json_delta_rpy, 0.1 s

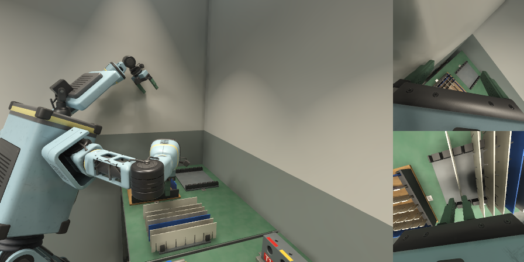R 333 -413 111, 0 1 -100, -53 -85 -1, 17. L 665 66 540, 61 -18 -77, 2 -97 25, 110. Base. Camera -339 -1067 580, 79 59 -20, 60 -80 3

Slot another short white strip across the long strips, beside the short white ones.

{"right": {"position": {"x": -0.3, "y": -0.5, "z": -1.6}}}
